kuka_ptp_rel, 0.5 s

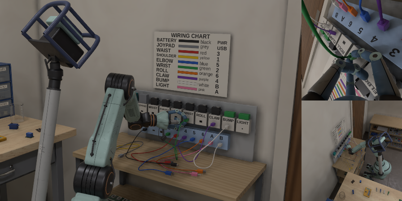R joints -19 17 104 -109 73 45, 625 -36 165, 69 -73 -4, 73 69 -1, 19, tips 0 28 101, 12 0 141, -11 0 141. Torso joints 48. Base. Camera -942 -800 652, 83 51 -22, 53 -85 1

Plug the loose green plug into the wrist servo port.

PTP_REL {A1 -0.02, A2 -0.04, A3 0.05, A4 0.00, A5 0.03, A6 0.01}
GRIP(37.6)
SET_thumb({thumb_x 0.0, thumb_y -0.1, thumb_z -1.1})
SET_index({index_x 9.3, index_y 7.5, index_z 5.5})
SET_middle({middle_x -9.2, middle_y 8.5, middle_z 3.6})
